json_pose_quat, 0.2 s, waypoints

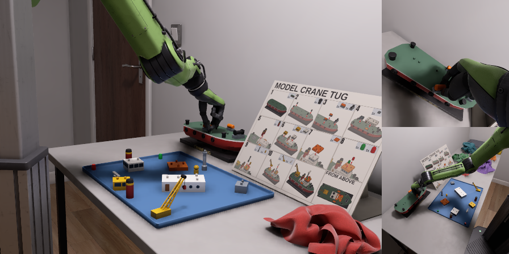R 495 -476 93, 0 -1 -100, 57 -82 1, 0, tips 13 41 123, 24 60 126, 6 48 122, -10 43 56. Base. Camera -889 -443 397, 98 2 -22, 3 -100 2
{"arm": {"position": [0.495, -0.476, 0.093], "rotation": [0.005, 0.954, 0.299, -0.002], "gripper": 0.000, "thumb": [0.013, 0.041, 0.123], "index": [0.024, 0.060, 0.126], "middle": [0.006, 0.048, 0.122], "ring": [-0.010, 0.043, 0.056]}, "base": [0.000, 0.000, 0.000]}

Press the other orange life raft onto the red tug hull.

{"arm": {"position": [0.494, -0.476, 0.091], "rotation": [0.003, 0.954, 0.300, -0.001], "thumb": [0.019, 0.065, 0.112], "index": [0.020, 0.041, 0.118], "middle": [0.005, 0.042, 0.118]}}
